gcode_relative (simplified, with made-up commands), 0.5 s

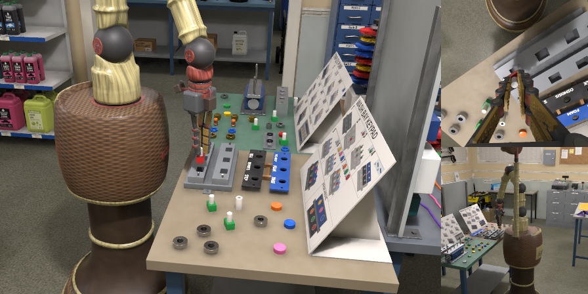R 389 -192 936, 0 -1 -100, 38 93 -1, 12. Base. Camera 736 -1305 1498, -22 87 -43, 97 26 2

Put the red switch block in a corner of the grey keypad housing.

G91 G1 X-4.6 Y4.7 Z-12.5 A-0.1 B0.0 C-0.5 S0.0
